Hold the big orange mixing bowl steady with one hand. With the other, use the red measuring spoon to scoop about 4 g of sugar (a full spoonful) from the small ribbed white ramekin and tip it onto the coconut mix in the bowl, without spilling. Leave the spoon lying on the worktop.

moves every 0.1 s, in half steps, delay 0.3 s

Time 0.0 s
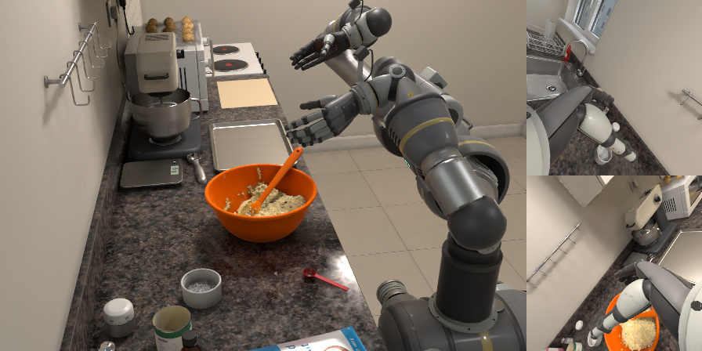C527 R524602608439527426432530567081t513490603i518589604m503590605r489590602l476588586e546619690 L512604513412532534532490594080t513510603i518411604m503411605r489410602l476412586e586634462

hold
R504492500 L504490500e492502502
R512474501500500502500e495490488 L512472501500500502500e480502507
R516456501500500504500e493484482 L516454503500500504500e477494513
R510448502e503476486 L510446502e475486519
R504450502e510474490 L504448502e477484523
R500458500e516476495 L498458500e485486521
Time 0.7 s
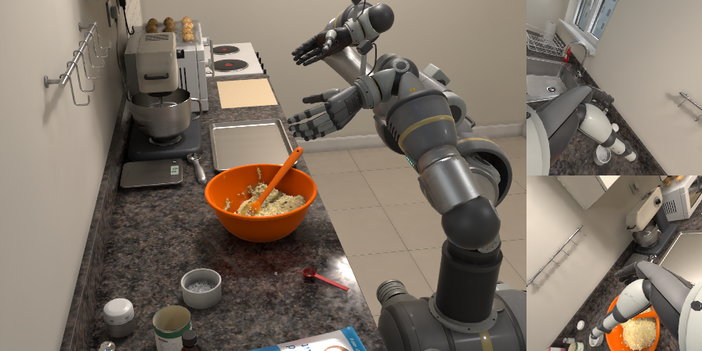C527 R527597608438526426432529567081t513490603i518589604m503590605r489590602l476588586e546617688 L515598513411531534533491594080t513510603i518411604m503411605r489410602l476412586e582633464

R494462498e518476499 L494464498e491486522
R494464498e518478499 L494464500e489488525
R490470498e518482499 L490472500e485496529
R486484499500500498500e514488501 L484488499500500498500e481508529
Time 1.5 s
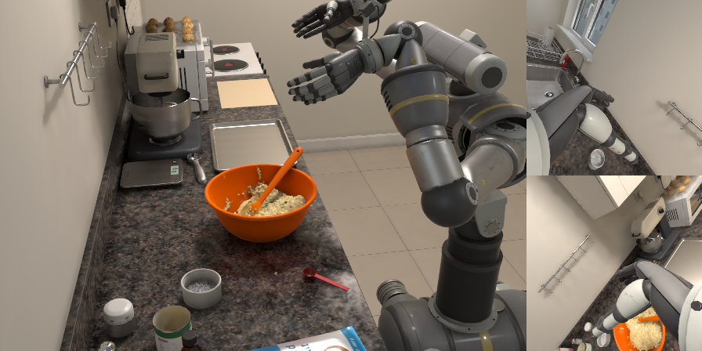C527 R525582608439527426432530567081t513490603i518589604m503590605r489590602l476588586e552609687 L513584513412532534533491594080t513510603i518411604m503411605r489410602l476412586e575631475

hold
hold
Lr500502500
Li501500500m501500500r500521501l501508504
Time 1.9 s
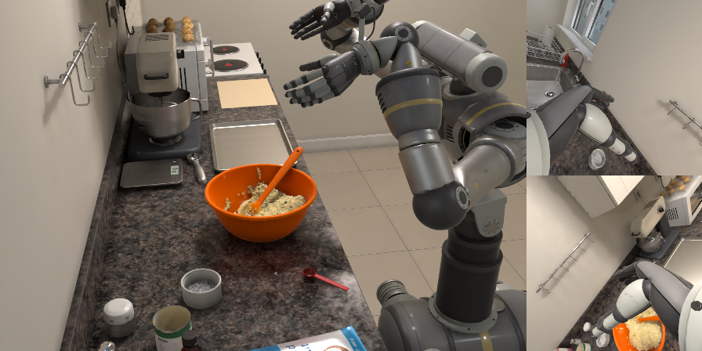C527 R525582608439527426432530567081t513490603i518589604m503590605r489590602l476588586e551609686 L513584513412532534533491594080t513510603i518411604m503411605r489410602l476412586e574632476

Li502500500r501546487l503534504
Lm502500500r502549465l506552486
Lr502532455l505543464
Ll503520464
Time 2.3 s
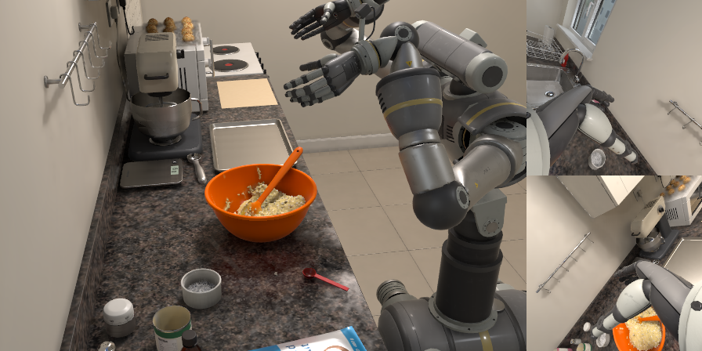C527 R524582608439527426432530567081t513490603i518589604m503590605r489590602l476588586e551609686 L512584513412532534533491594080t513510603i519411604m504411605r490447596l478436592e574632476

Ll500502478
Lr500500496l500500494
R500500500t500502501i500498501m500498500r500498500l500499501 L500502500t500498501i500505501m500502500l500499497
R498504500496500496500t500505501i500495501m500494500r500495500l500496502 L502506500500500498500t500495501i500508501m500506500
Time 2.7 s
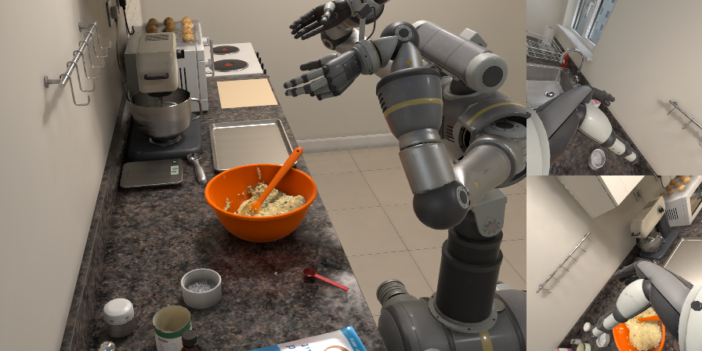C527 R524582608439527426432530567081t513490603i518589604m503590605r489590602l476588586e551609686 L512584513412532534533491594080t513511603i520411604m505411605r492467557l482468552e574632476

R494512502492500490500t500508501i500492501m500491500r500492500l500494503e509500512 L502512500498500496500t500492501i500510501m500509500e514496489
R490520504485502483500t500510500i500490500m500490500r500490500l500493503e515500519 L504522502496502494500t500490501i500510500m500510500e525492483
R488526505479502477500t500510500i500490500m500490500r500489500l500495503e517504523 L508530504496502492500t500489500i500510500m500510500e531492480
R486530503477502475500t500511500i500490500m500490500r500489500l501494503e517510523 L508534504496502490500t500489500i500511500m500510500e531492480
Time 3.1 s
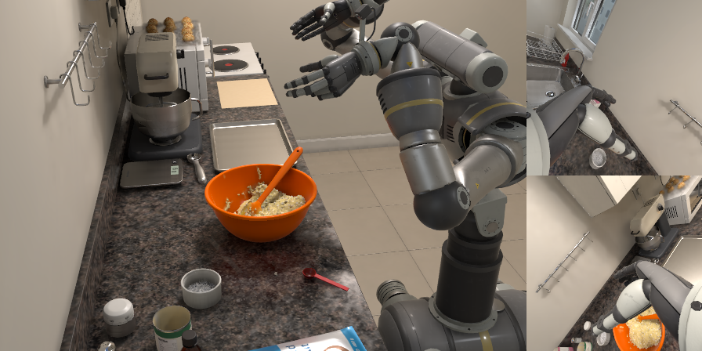C527 R523584608440527425434536566073t513496605i518582606m503582605r490583602l476583588e552609687 L512587513412535534533491594072t513504604i520421606m505418605r492467556l482467551e575632475

R484532505475502473500t500511500i500490500m500489500r500489500l501493502e509518520 L506536504494502490500t500489500i500511500m500511500e531492480
R484534505475502473500t500502500i500499500m500499500r500495500l500492501 L506538504494502490500t500489500i500504500m500511500e527494483
R484534505475504473500t501514499i500494500m500497500r500495500l500492500 L506538504495504488500t500495500i500504500m500505500e519500489
R484532505477504471500t500501500i500498500m500498500r500499500l500499500 L506536502495504488500t500497500i500503500m500505500
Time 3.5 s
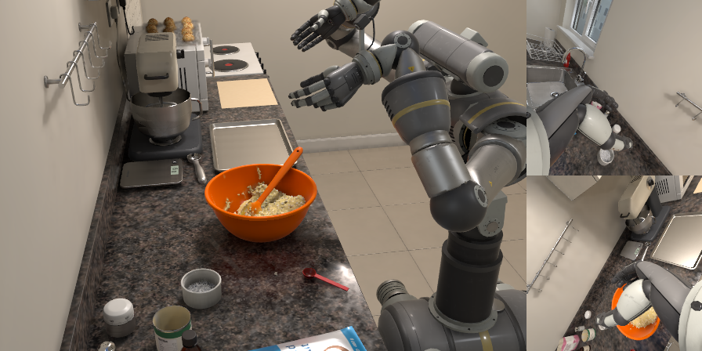C527 R520591609443524421445560558047t513509604i518569605m503569605r490569602l477574592e555611692 L514595514415542533533493594045t513490605i520435606m505431605r492467556l482467551e582630470

R486530505477504471500t500503500i500495500m500495500r500497500l500499500 L508536502493502488500t499500500i500501500m500501500
R486532505477506473500t500506499i500496499m500498499l500497500 L508538504493502488500t500489498i500506499m500506499r500500499l500500499
R484532505477508473500t501522495i500489498m500495499 L506536504496504490500t500499500i500501500m500501500r500499500
R486530505477508471500t500501500i500499500m500499500l500498500 L506536504496504490500t500496500i500503500m500503500
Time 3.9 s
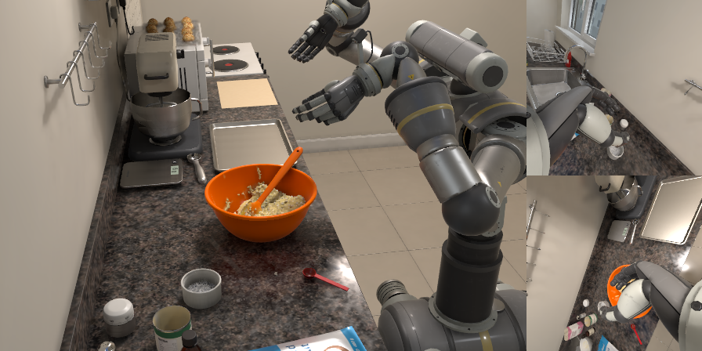C527 R517598610445521419462580546040t513514604i518565605m503567605r490566602l477570592e555617695 L516603515420550533535494594036t512486605i520437606m505437605r492467556l482467551e585631468

R486530503479508471500t499492502i500503501m500499501 L506536502494502490500t500503500i500498500m500499500
R486530505479508473500t499487502 L506538504493502488500t500501500m500499500
R486530505479508473500 L506538504493502488500r500501500
R486530503479510471500i500501500e498528504 L506536504494502490500
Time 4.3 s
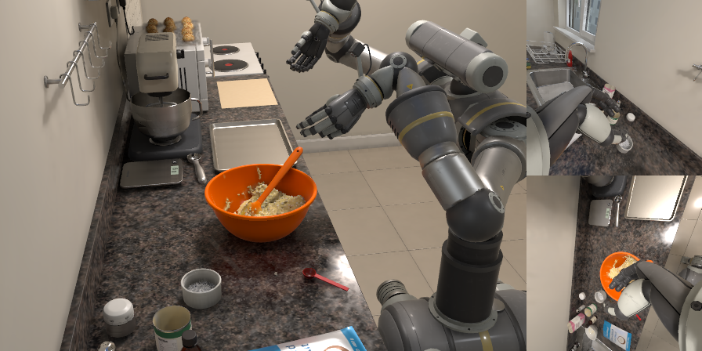C527 R514605611444518419483593533034t513518605i518563605m503565605r490565602l477567592e556623696 L518611515425558532536495593031t513482604i520439605m505439605r492466556l482467550e587633467

R486530503479510471500e498528502 L506538504496502490500
R486530503481510471500 L506538504495502488500
R488530505481512471500 L506536504493502488500
R488528505481512471500 L506536502494504490500
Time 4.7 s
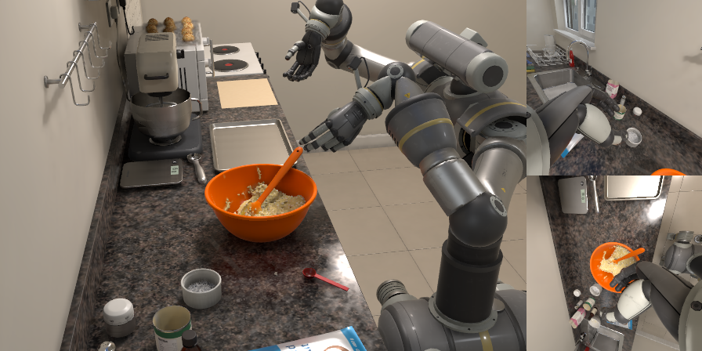C527 R511611612443517420503598519038t512514604i518564606m503565606r490565602l477567592e556628698 L519619516430564531537496593033t512483604i520438605m505438605r492467556l482467550e588636466

R486528505481512471500 L506538502494504490500
R486528503481512471500 L506538504496502490500e508504496
R488530503483512471500 L506538504495502488500
R488528503483512471500 L506536504493502488500
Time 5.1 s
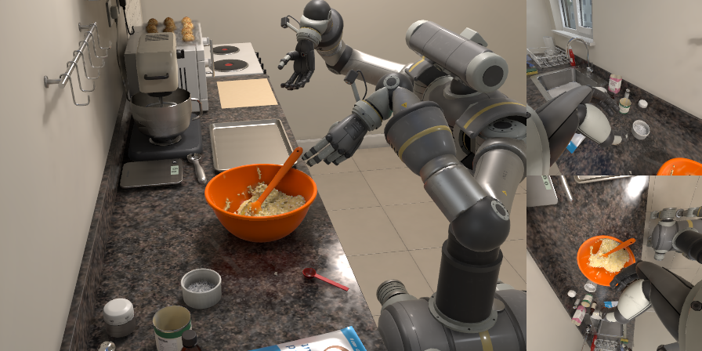C527 R508618613439519423529596501038t512514604i518565605m503565606r490565602l477567592e557633699 L521629517436572529539498592033t512483604i520438605m505438605r492467556l482467550e589638466

R486526503483514471500 L506536504494502490500
R486528503483514471500 L506538504496502490500
R488528503483514471500 L506538502496502490500
R488528505485514471500 L506538504493504488500
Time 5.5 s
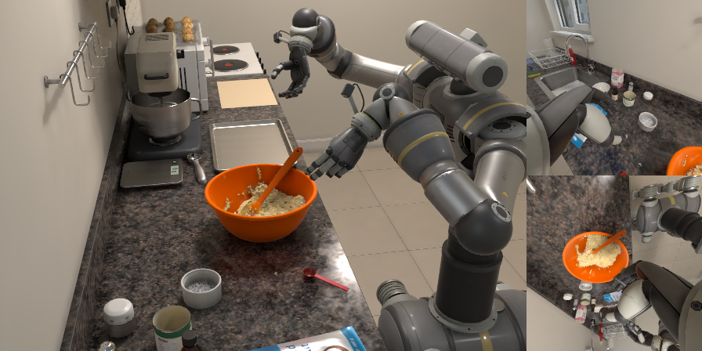C527 R505623613436522426546588486038t512514604i518565605m503565606r490565602l477567592e557637700 L522636517442577527540498591033t512483604i520438605m505438605r492467556l482467550e590639465

R488526503485514471500 L506536504493504488500
R486526503485514471500 L506538504494502490500
R486526503485514471500 L506538504494502490500
R488526503485514471500 L506538504495502488500
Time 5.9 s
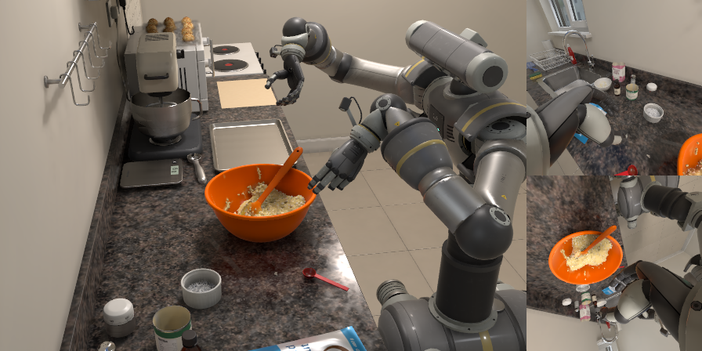C527 R502630614434528430562572470038t512514604i518565605m503565606r490565602l477567592e558640700 L524645518449583525543499590033t512483604i520438605m505438605r492467556l482467550e591641465

R488526503484514469500 L506538504495502488500
R486526503484516469500 L506538504494502490500
R486528503485516471500 L506538504494502490500e500502500
R488526503487514471500 L506538504494504490500e502494500
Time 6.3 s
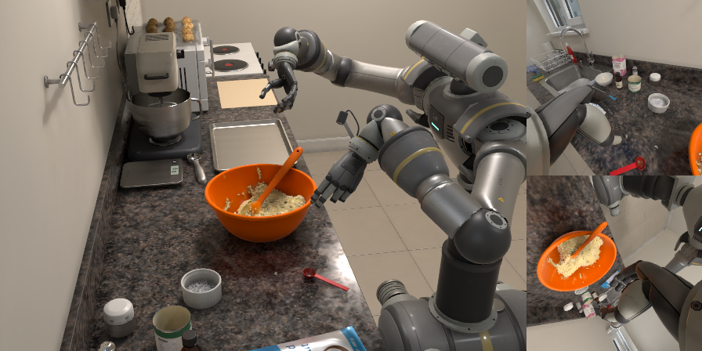C527 R499636615434536434574549453038t512514604i518565605m503565606r490565602l477567592e559644701 L525654519457588521544499590033t512483604i520438605m505438605r492467556l482467550e590644466

R488526503486514469500 L506536504496504490500e504492498
R488526503486516469500 L506536504496502490500e498500500
R486526503487516471500 L506538504493502488500e494508504
R486526505487516471500 L506540504493502488500
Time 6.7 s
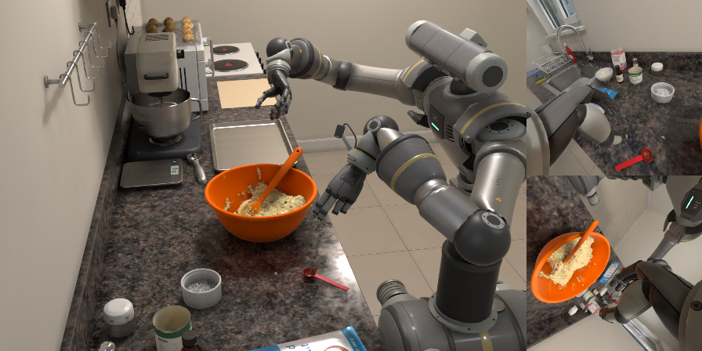C527 R497642616436543437576529442038t512514604i518565605m503565606r490565602l477567592e559647701 L527662519463591519546500589033t512483604i520438605m505438605r492467556l482467550e591644465

R486524503486516469500 L506538502496502490500
R486526503486516469500 L506538504496502490500
R486526503487514471500 L502538504494502490500
R486526505487514471500 L504538504494502490500
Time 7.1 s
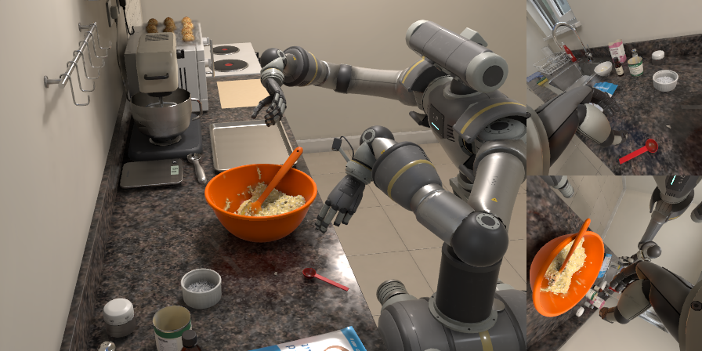C527 R494648616439551440572505431038t512514604i518565605m503565606r490565602l477567592e560649701 L529670520471595515547500588033t512483604i520438605m505438605r492467556l482467550e590646466

R486526503488516469500 L506538504496502490500
R488526501488516469500 L504538502496502490500
R488528503488516469500 L504540502496502490500
R488530505487516471500 L504538504496504490500
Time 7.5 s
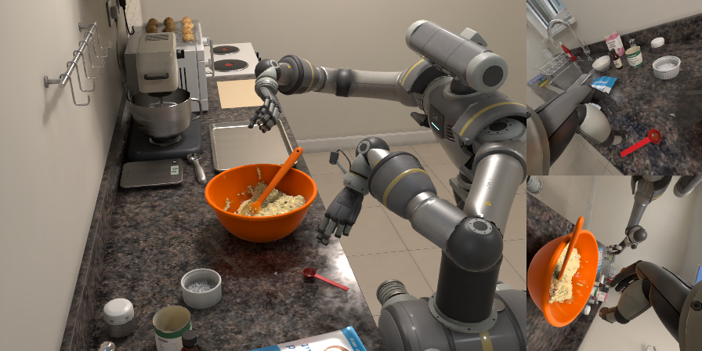C527 R491654617445559441562481424038t512514604i518565605m503565606r490565602l477567592e561652700 L530679521479597511549500587033t512483604i520438605m505438605r492467556l482467550e588649467

R490532502487516471500 L504538504494502492500
R492536502488516469500 L504538504494502492500e492510504
R494540500488516469500 L504538502496502492500e492508504
R496542500489516471500e508510504 L502536502496502492500e494512506
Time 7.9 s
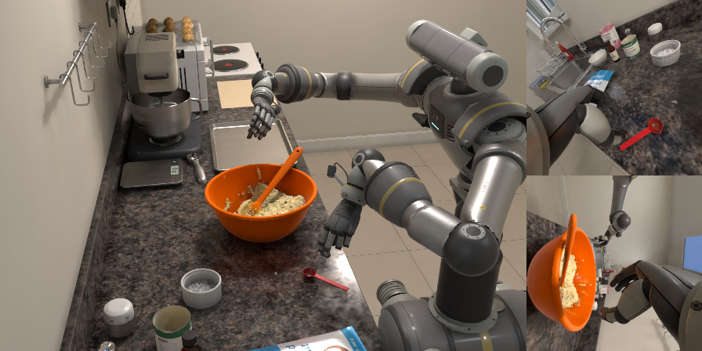C527 R489661618453565441545461420038t512514604i518565605m503565606r490565602l477567592e562655700 L531687521486599508550500586033t512483604i520438605m505438605r492467556l482467550e587653469

R498540500489514475500 L502534504496502492500e494512506
R500530502491510480500 L502524502498502494500
R500522500495506486500 L502516500498500496500
R498508500 L502508500
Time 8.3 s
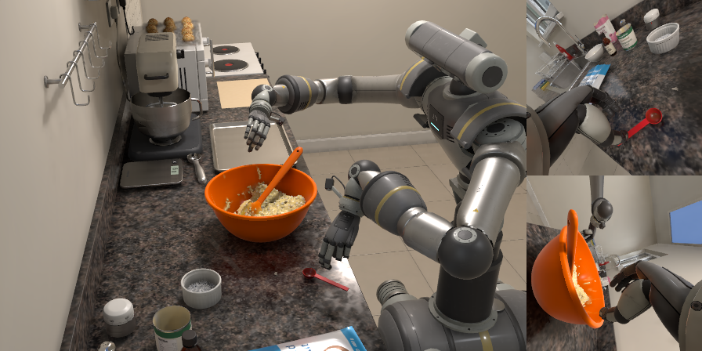C527 R488669618461570440526446420038t512514604i518565605m503565606r490565602l477567592e563658701 L532695522492600504552501586033t512483604i520438605m505438605r492467556l482467550e586655470

hold
hold
R500500500
R500502498 L498502500
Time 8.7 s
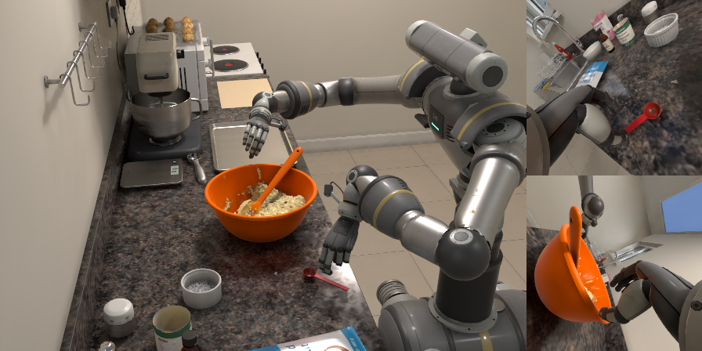C527 R488672618464571439520442421038t512514604i518565605m503565606r490565602l477567592e564659701 L532698522493600503552501586033t512483604i520438605m505438605r492467556l482467550e585656471

R498510496 L498512500
R496520494 L500524500
R494530490 L500536500
R493536486 L500542500
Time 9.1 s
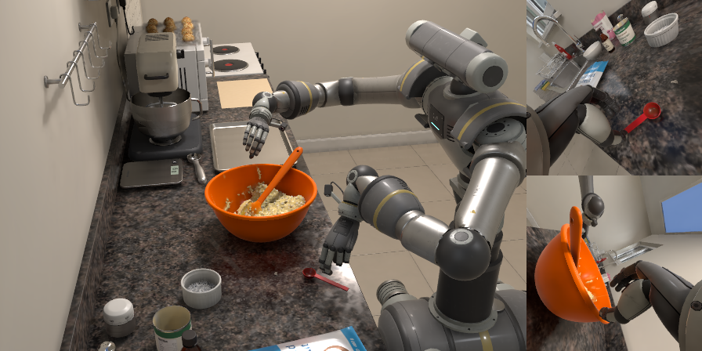C527 R488674617464571440520443421038t512514604i518565605m503565606r490565602l477567592e564660701 L532699522493600503552500586033t512483604i520438605m505438605r492467556l482467550e585657471

R493536488 L500540500
R496532490 L500532500
R496526492 L500524500
R496520494 L500518500
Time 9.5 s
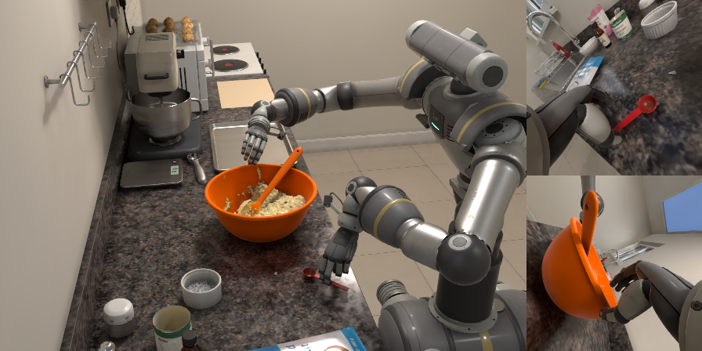C527 R486680615464571439520443421038t512514604i518565605m503565606r490565602l477567592e562663698 L532707522494600503552500586033t512483604i520438605m505438605r492467556l482467550e586660471

R498512496 L502516500
R498508498
Lm500499501
L502518500
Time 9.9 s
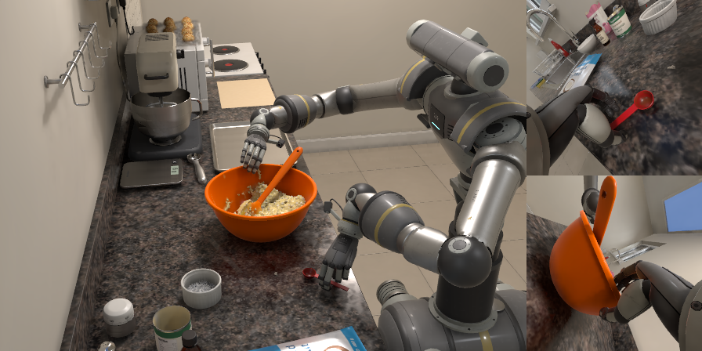C527 R486685614464571439520443421038t512514604i518565605m503565606r490565602l477567592e562665697 L532709522493600503552501586032t512483604i520438605m505438604r492467556l482467550e587661471

Lm500499502
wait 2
Lt501500501
R496498498 Lm500498502
hold
L502518500m500498502
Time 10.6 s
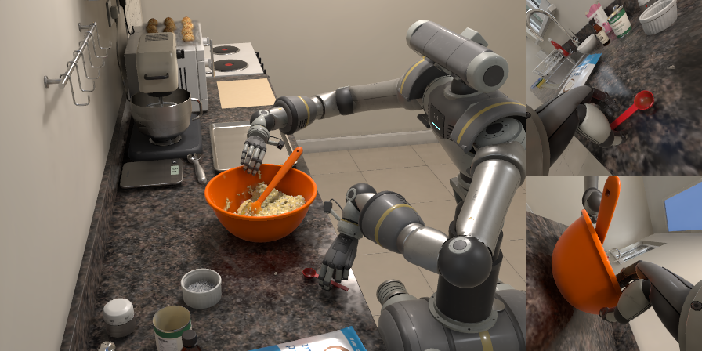C527 R486685614464571439520443421038t512514604i518565605m503565606r490565602l477567592e562666697 L532709522493600503551501586033t512484604i520438605m505439604r492467556l482467550e587661471

hold
R498500498 Lm500497502
Ri500499500m500499500l500499500 Lm500498502
Rt500504500i500496500m500496500r500496500l500496500 L502512500t501496500i500503500m500503501
Rt500505500i500495500m500494500r500495500l500495500 L502504500t500495500i500504500m500504500
Rt500505500i500494500m500494500r500495500l500495500 L502502500t500494500i500504500m500505500
Rt500504500i500494500m500494500r500495500l500495500 Lt500495500i500504500m500505500
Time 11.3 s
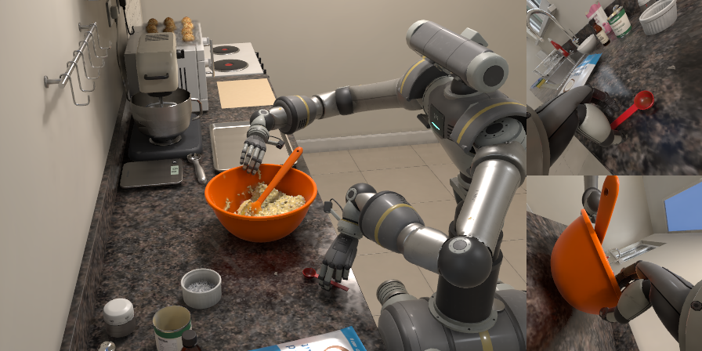C527 R485685614464571439520443421034t512516604i518562606m503562606r490563602l477564592e561666696 L532709522493600503552501586031t513483605i520439605m505439605r492467556l482467550e587661471

Rt500504500i500494500m500494500r500495500l500495500 Lt500495500i500504500m500504500
Rt500504500i500494500m500494500r500495500l500495500 Lt500495500i500504500m500504500
Rt500504500i500494500m500494500r500495500l500495500 L500502500t500495500i500504500m500505500
Rt500504500i500494500m500494500r500495500l500495500 Lt500494499i500504500
